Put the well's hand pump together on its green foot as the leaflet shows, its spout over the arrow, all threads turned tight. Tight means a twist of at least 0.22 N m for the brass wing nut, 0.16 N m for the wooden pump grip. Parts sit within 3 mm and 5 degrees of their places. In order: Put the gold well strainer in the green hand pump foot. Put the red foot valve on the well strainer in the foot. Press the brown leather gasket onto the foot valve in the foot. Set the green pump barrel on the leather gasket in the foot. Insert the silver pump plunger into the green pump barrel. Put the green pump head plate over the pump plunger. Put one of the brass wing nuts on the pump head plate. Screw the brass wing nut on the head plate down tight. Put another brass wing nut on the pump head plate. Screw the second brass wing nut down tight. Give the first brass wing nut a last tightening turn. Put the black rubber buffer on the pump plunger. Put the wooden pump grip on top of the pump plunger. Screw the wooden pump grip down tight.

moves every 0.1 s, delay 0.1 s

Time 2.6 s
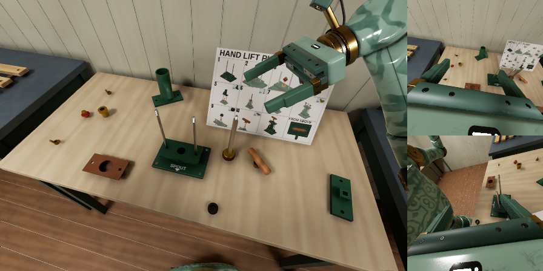C552 R522554322413546481488516598110e602574285 L401519300520545587596510473110e363559236 E498552

hold
B500501500
B500505499
B501510497
B502516496
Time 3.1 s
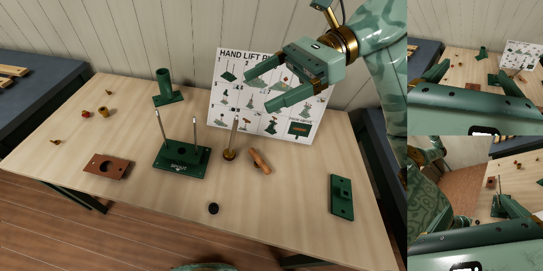C552 R522554322413546481488516598110e602574286 L401519300520545587596510473110e363559236 E498552

B502521495
L499500500 B502526493
B503530492
R499499499 B503535491
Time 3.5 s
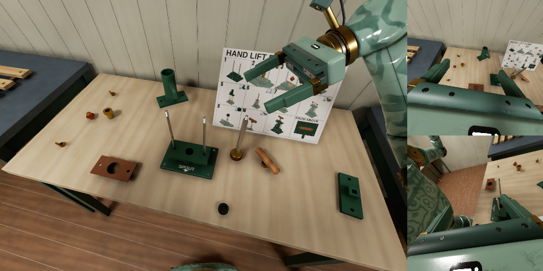C552 R522554322413546481488516598110e602574286 L401519300520546587596510473110e362559236 E498552

B503539490
B504543488
B505548488
B505551487
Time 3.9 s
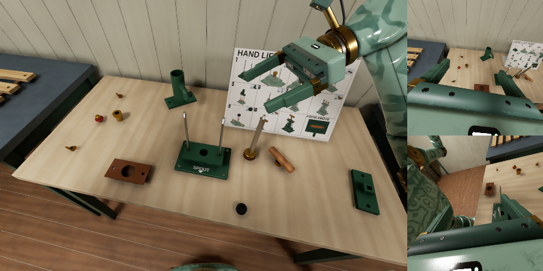C552 R522554322413546481488516598110e602574286 L401519300520546587596510473110e362559236 E498552

B505554486
B505556485
B506558485
B506561484
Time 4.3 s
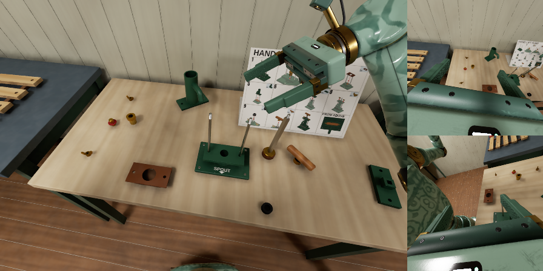C552 R522554322413546481488516598110e602574286 L401519300520545587596510473110e362559236 E498552

B506562484
B506563484
B506563484
B506562484
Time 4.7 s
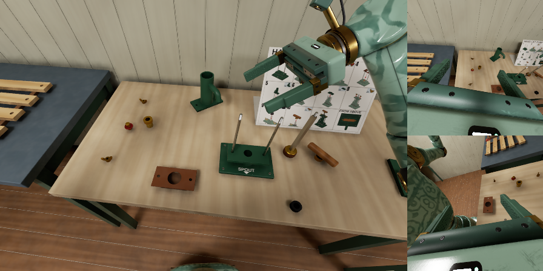C552 R522554322413546481488516598110e602574285 L401519300520546587596510473110e363559236 E498552

B506562484
B506562484
B506560484
B506558485
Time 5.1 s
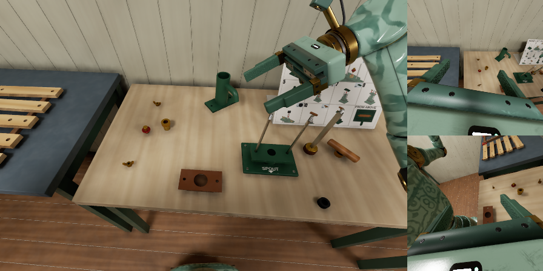C552 R522554322413546481488516598110e605574286 L401519300520546587596510473110e366559235 E498552

B505556485
B505554486
B505551487
B505547488
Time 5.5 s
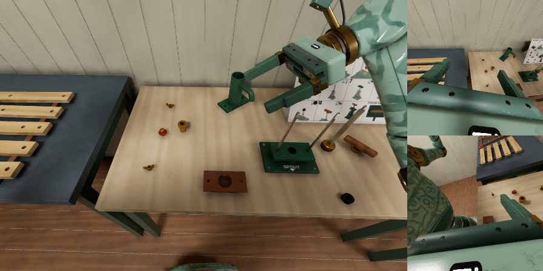C552 R522554322413546481488516598110e605574286 L401519300520545587596510473110e365559235 E498552

B504543489
B503540490
B503536491
B503531492
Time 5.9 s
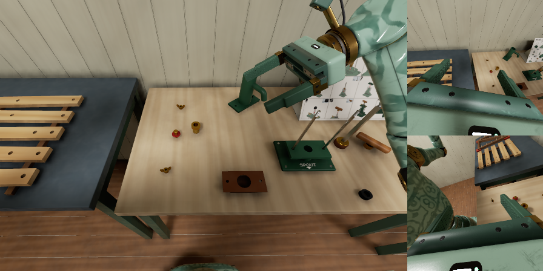C552 R522554322413546481488517598110e604574286 L401519300520546587596510473110e364559235 E498552

B503525493
B502521494
B501516496
B501510498
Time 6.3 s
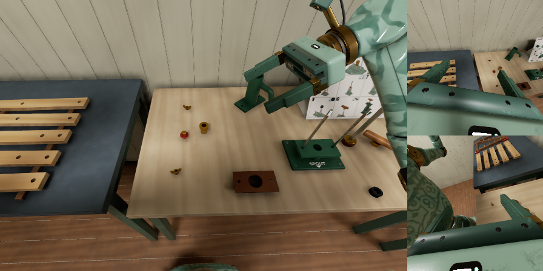C552 R522554322413546481488517598110e603574285 L401519300520546587596510473110e363559235 E498552

B500505499
hold
hold
hold
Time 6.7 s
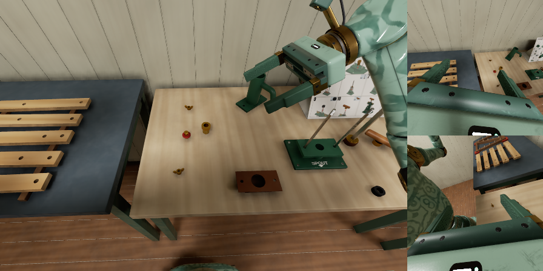C552 R522554322413546481488517598110e602574285 L401519300520546587596510473110e362559236 E498552

R500500500
hold
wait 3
E497500
E482500
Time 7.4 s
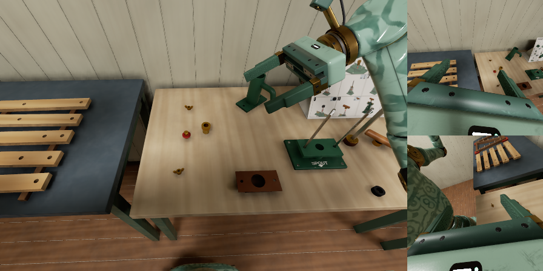C552 R522554322413546481488517598110e602574285 L401519300520546587596510473110e362559236 E498552

E465500
E457500
E466500
hold
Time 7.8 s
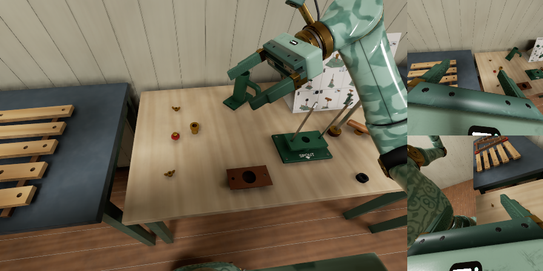C552 R510554324416546470475517595110e594574299 L393519287509546589598510486110e363559218 E491552

hold
hold
hold
hold
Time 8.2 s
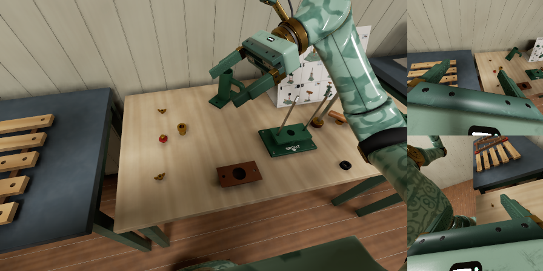C552 R506554325418546466471517594110e591574303 L391519282505546589599510490110e364559212 E488552

hold
R495515509501504499460
R489531518502508497460
R485542525503510496460
R484546528504511496481
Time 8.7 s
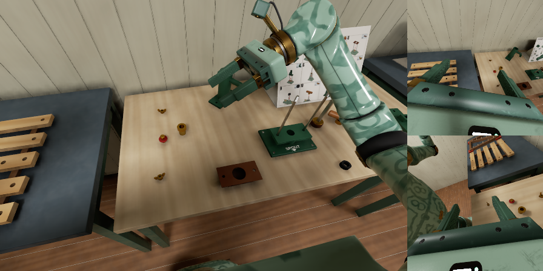C552 R503562330417548473478516596066e591576302 L391519282505546589599510490110e364559212 E488552

R483549529504512496500
R483549529504513496500e486518493
R484549529504513495500e484518493
R484549530504513495500e483517494
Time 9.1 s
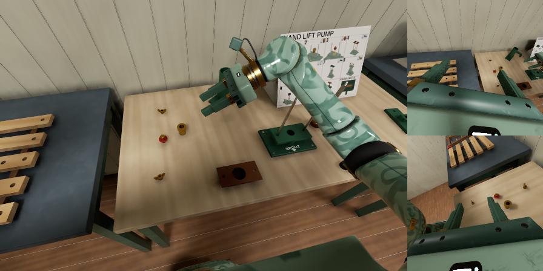C552 R496583342416554490495511599056e587583299 L391519282505546589599510490110e364559212 E488552

R484548530504512496500e481515495
R484549530504512496500e479515495
R484549529504513495500e477514495
R485548528504513495500e475513495
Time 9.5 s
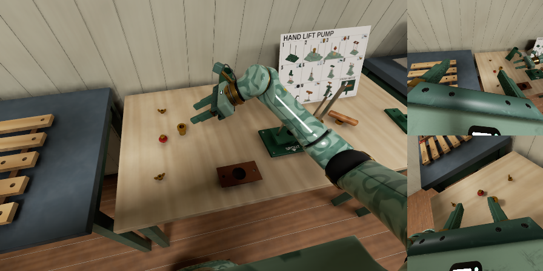C552 R489603355420559506512506599056e579589297 L391519282505546589599510490110e364559212 E488552

R486544527504512496500
R488537523504510496500
R493522513
R498508505501503499500
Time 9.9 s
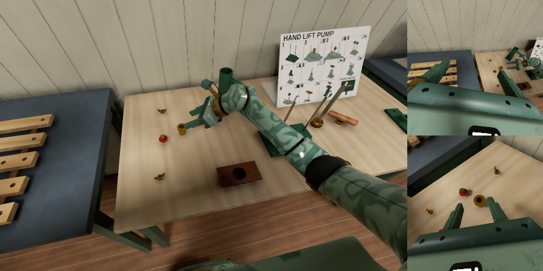C552 R483621365425563520527501596056e568594296 L391519282505546589599510490110e364559212 E488552

R501501501
hold
hold
hold
R493509502
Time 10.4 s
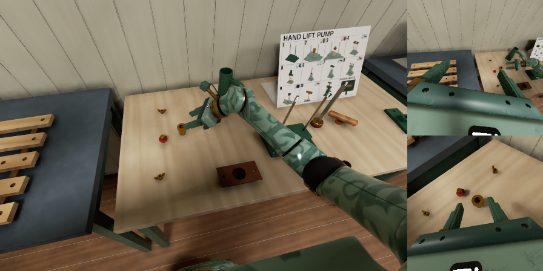C552 R483621366426563522528500596056e567594296 L391519282505546589599510490110e364559212 E488552

R487517505501500500500
R484521506
R485519506
R488517505
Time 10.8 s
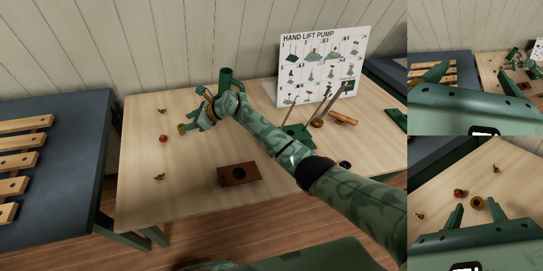C552 R478629368426563522528500596056e560594296 L391519282505546589599510490110e364559212 E488552

R491514503
R495509501
hold
hold
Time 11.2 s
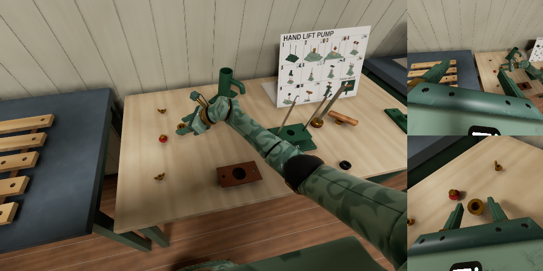C552 R475634369425563522528500596056e556594297 L391519282505546589599510490110e364559212 E488552

hold
R500499500500500500460
R500499500500500500460
R500500500500500500461
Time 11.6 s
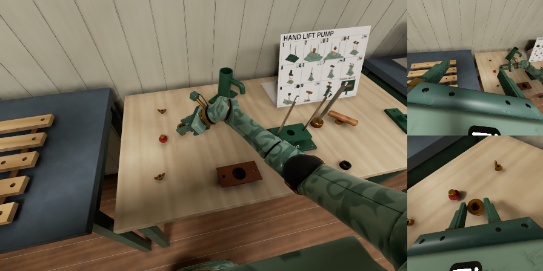C552 R474634370425563522528500596036e556594297 L391519282505546589599510490110e364559212 E488552

hold
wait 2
R502485499500501500500
R507472496500502500500
R521470489500504500500e528507490
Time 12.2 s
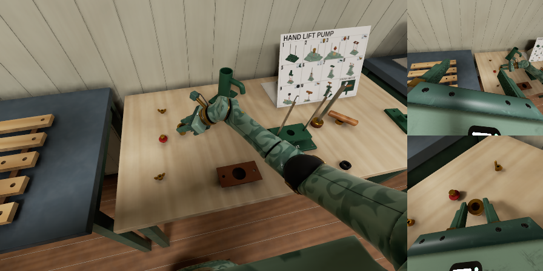C552 R475630369426563523530499596036e559594297 L391519282505546589599510490110e364559212 E488552

R536479481500507501500
R544487477500510501500
R547492476500510500500
R547494475499510500500
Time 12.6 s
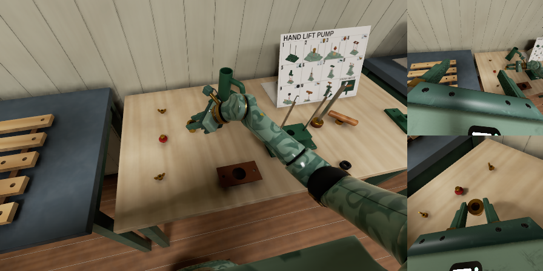C552 R488622363428563531539499592036e572598289 L391519282505545589599510490110e364559212 E488552

R548495475499510500500
R548495476500510500500e537503463
R549495478500510500500
R550495480500511501500
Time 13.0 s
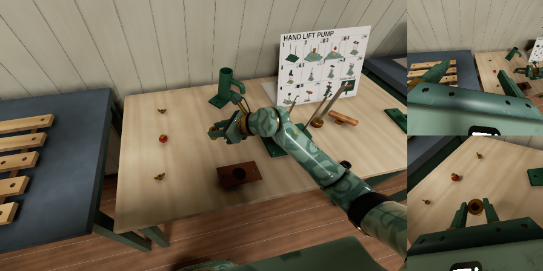C552 R508620352434563541552499585036e590600275 L391519282505545589599510490110e364559212 E488552

R552495483500511500500
R553495486500511500500
R554495490500511500500
R555495493500511500500e523486467
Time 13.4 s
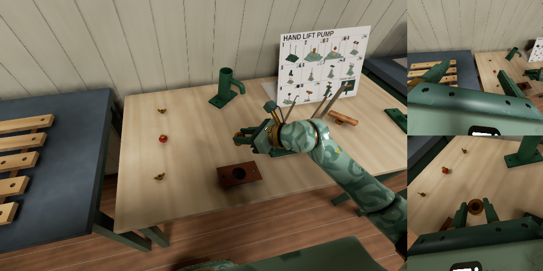C552 R529618345441563551565500576036e604597259 L391519282505545589599510490110e364559212 E488552

R555495496499511500500e519486469
R556496499500511500500e517486473
R557496501500511499500e515486475
R557495501500511499500e511488477
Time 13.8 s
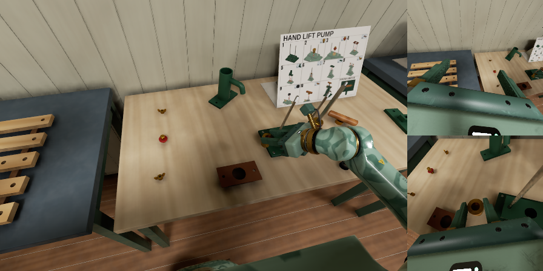C552 R555615343450563560577500564036e615589243 L391519282505545589599510490110e364559212 E488552

R557495502500511500500
R557497504500511500500
R552498509500511499500
R533503520500508499500
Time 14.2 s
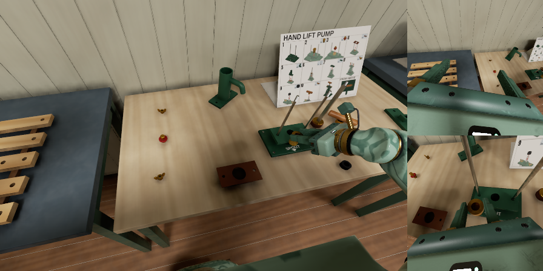C552 R578613344460563567586500551036e618585237 L391519282505545589599510490110e364559212 E488552

R512508529500505500500
R497509533500503500500
R490508529
R492505517
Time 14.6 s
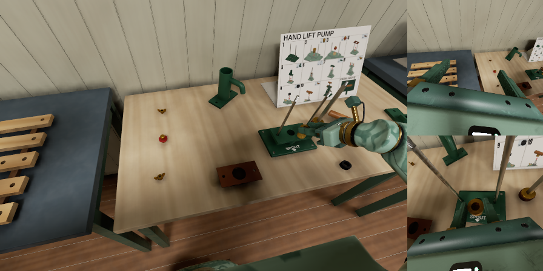C552 R583616354464563569589501546036e617586245 L391519282505546589599510490110e364559212 E488552

hold
hold
hold
R499502503
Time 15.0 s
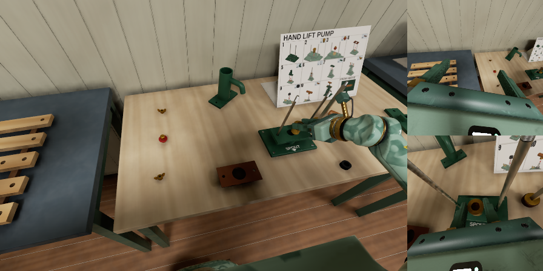C552 R581617358465563569589500545036e616588249 L391519282505546589599510490110e364559212 E488552

R497505505
R496506506
R497506505
R498507502
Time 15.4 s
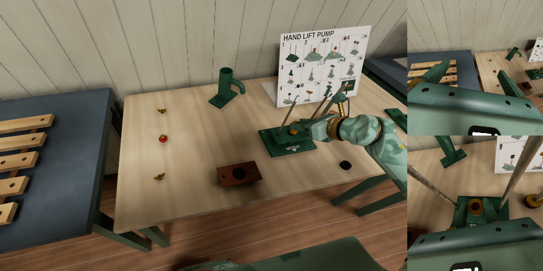C552 R580619360465563569589500545036e615589251 L391519282505546589599510490110e364559212 E488552

R500509500
R500513500
R500516500
R500514500
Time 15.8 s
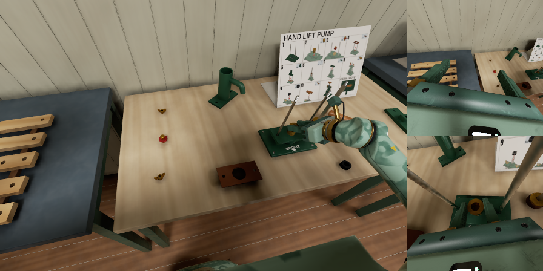C552 R580623361465563569589500545036e613590251 L391519282505546589599510490110e364559212 E488552

R500511499
R500506499
hold
hold
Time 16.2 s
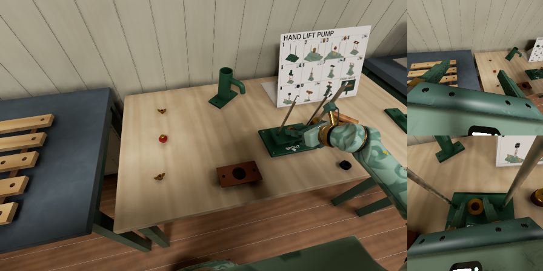C552 R579628361465563569589500545036e611592251 L391519282505546589599510490110e364559212 E488552

hold
R500500500500500500510
hold
hold
hold
